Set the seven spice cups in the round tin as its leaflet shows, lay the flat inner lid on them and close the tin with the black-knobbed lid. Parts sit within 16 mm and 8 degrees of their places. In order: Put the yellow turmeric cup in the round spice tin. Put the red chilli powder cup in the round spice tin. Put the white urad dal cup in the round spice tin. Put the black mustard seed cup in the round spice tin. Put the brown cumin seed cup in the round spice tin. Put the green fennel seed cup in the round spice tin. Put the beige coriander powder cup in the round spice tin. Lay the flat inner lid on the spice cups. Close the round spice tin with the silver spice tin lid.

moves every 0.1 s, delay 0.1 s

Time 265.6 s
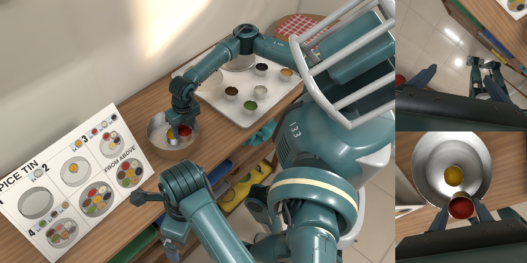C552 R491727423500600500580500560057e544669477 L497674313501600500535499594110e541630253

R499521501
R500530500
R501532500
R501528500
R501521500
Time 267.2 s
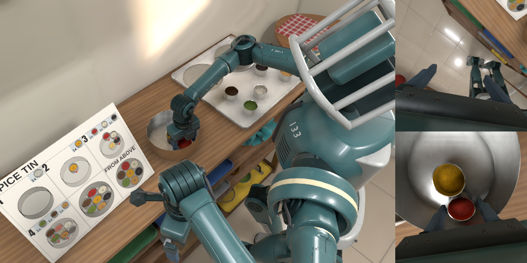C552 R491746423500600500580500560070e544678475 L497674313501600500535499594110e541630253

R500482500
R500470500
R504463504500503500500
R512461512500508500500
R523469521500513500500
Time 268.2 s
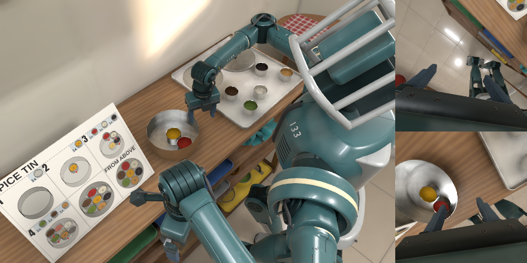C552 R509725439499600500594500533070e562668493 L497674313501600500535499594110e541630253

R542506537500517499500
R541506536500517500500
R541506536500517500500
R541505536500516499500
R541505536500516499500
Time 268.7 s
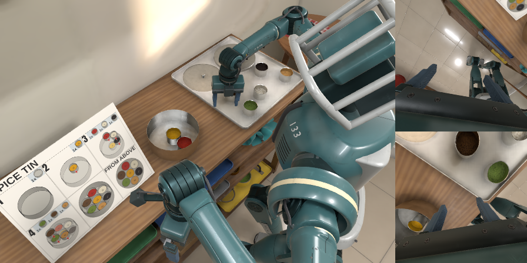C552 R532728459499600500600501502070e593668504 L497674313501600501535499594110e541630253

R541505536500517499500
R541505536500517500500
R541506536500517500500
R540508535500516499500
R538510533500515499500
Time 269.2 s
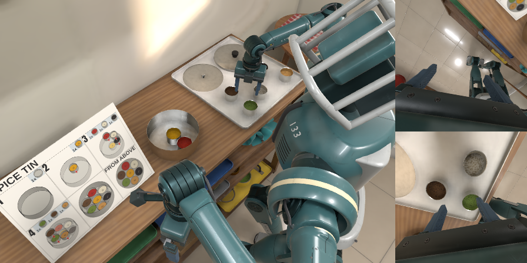C552 R554731479499600500596501470070e625664502 L497674313501600501535499594110e541630253

R532512528501513500500e534494485
R523513520501508500500e522499490
R514511513500504500500e511500494
R506507506
R502504501
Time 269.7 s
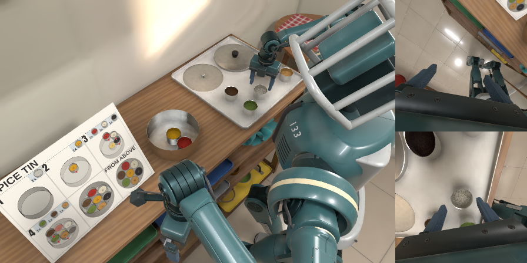C552 R569737492499600500588500452070e641661495 L497674313501600500535499594110e541630253

hold
hold
hold
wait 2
R500504500500501500506
R501509500
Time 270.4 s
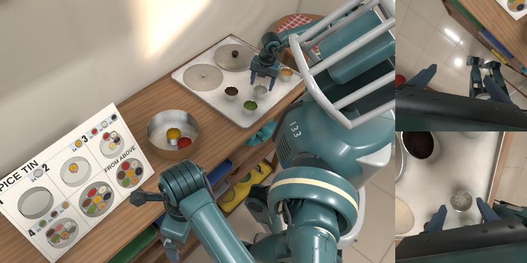C552 R569738493500600500588500452070e641661495 L497674313501600500535499594110e541630253

R501514500
R500516500
R500514499
R500508500
R500504500
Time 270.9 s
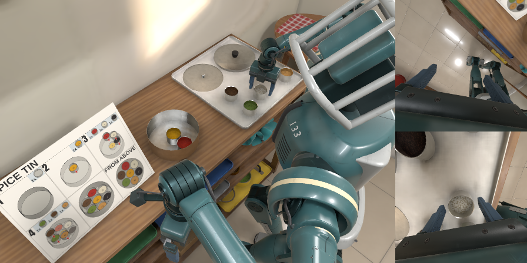C552 R569745493500600500588500452076e639661496 L497674313501600500535499594110e541630253

hold
hold
hold
R501499500500500500474
hold
R500500500
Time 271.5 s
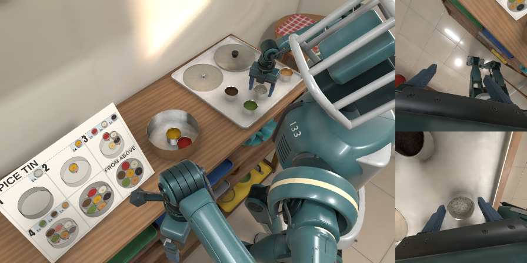C552 R569746493500600500588500452075e639661496 L497674313501600500535499594110e541630253

hold
hold
hold
R500497500
R500492500500500500490
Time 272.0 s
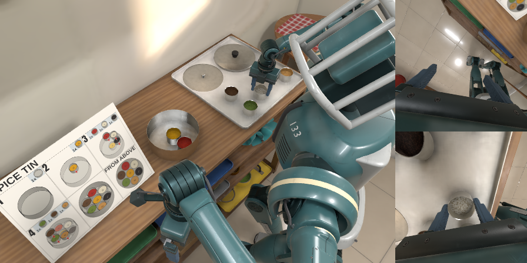C552 R569746493500600500588500452057e639661496 L497674313501600500535499594110e541630253

R499482500
R499470500
R493462495500499500500
R482460487
R471467479
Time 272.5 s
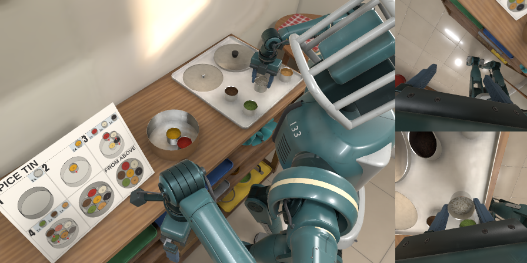C552 R567731491499600500588501452057e642660495 L497674313501600500535499594110e541630253

R463478472
R458488468500499500500
R457494467
R457497466
R457499466
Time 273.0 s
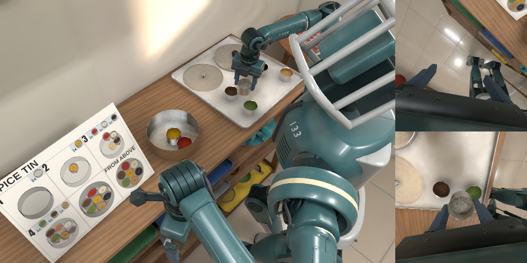C552 R547722475500600500588500453057e619664503 L497674313501600500535499594110e541630253

R456500466500499500500e437503502
R456501466
R457500467
R458500466499499501500
R457500466
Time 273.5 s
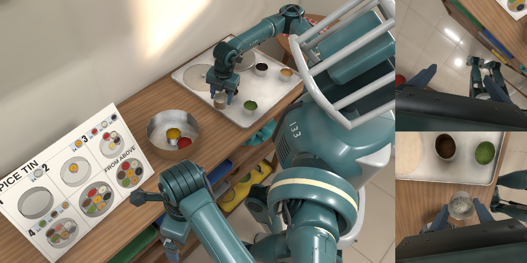C552 R523722456501600500589500454057e585666503 L497674313501600500535499594110e541630253

R457500467
R456500467500499500500
R457500467
R456500466500499501500e456498468
R456501467
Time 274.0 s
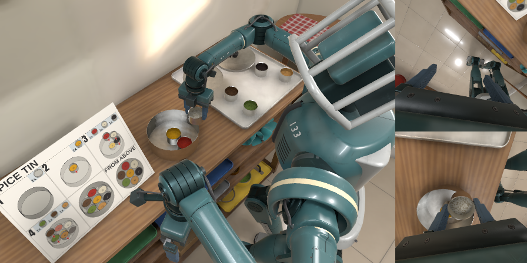C552 R500722437501600500590499455057e557668490 L497674313501600500535500594110e541630253

R458502469
R459504469500499501500
R464506473
R473509480
R484509489
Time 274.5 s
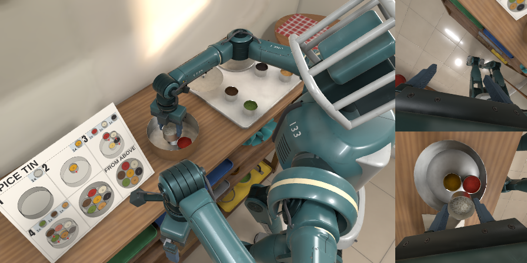C552 R479724420501600500590499457057e538668469 L497674313501600500535499594110e541630253

R493506496
hold
R500501501
hold
hold
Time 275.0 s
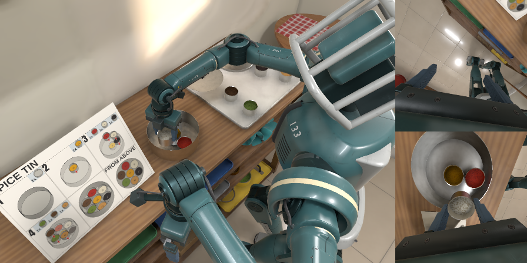C552 R476727418500600500590500457057e535670465 L497674313501600500535499594110e541630253

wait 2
R502504501
R503510501
R502521501
R501529500
R501532500
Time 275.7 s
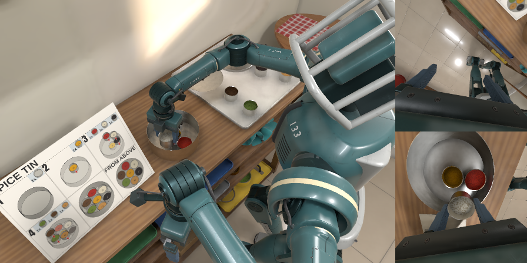C552 R477732419500600499590500456057e536672465 L497674313501600500535499594110e541630253

R500529500
R501521500
R503513499
R502507500
R500504500
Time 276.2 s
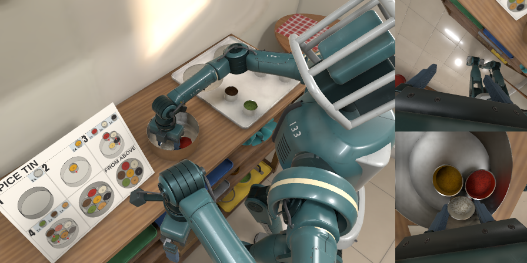C552 R477745419500600500590500456057e537679464 L497674313501600500535499594110e541630253

R500502500
hold
hold
R500502500501500500510
R500502500501500500505
hold
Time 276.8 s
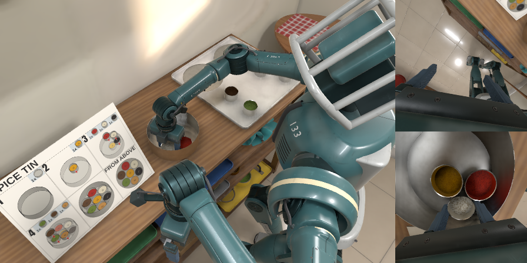C552 R477746419500600500590500456058e537679464 L497674313501600500535499594110e541630253

hold
R501497500
R500492500
R500482500
R500472500
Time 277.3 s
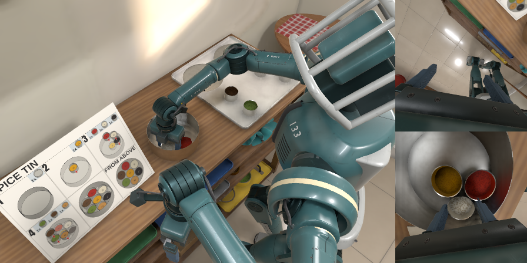C552 R477745419500600500590500456062e536678464 L497674313501600500535499594110e541630253

R503464504500502500500
R509460510499507500500
R518466521499511500500
R527480531500513500500
R533492537500515499500
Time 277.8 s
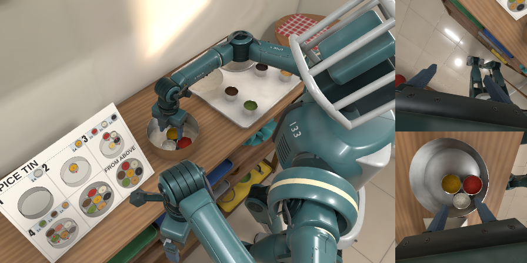C552 R482727423499600500586500448062e540670472 L497674313501600500535499594110e541630253

R535499539500515499500
R536502539500515499500
R536503539500515499500
R536504539500515499500
R536504539500515500500
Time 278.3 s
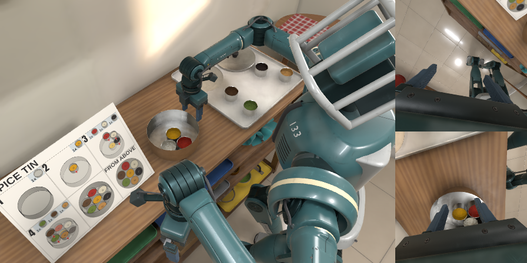C552 R500725445500600500568500427062e559669491 L497674313501600501535499594110e541630253

R535504539500515500500
R536504540500515499500
R535503539500515499500
R535503538500515499500
R535504539500515500500
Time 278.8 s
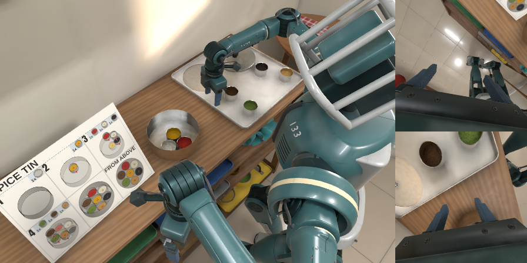C552 R519727466500600500544500410062e585669502 L497674313501600501535499594110e541630253

R535504540500515500500
R536503540500514499500
R535503538500514499500
R535503538501515500500
R535504539501515500500
